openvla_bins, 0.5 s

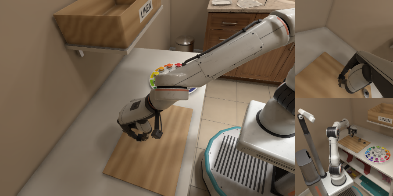R -35 149 635, 13 69 71, -94 -13 30, 4, tips 21 46 176, 23 82 178, 10 62 91, -14 58 81, -31 59 73. Camera 1438, -11 -68 -72

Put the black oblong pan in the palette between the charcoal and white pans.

157 62 176 116 100 85 0 128 128 128 128 128 128 128 130 127 128 129 127 128 129 127
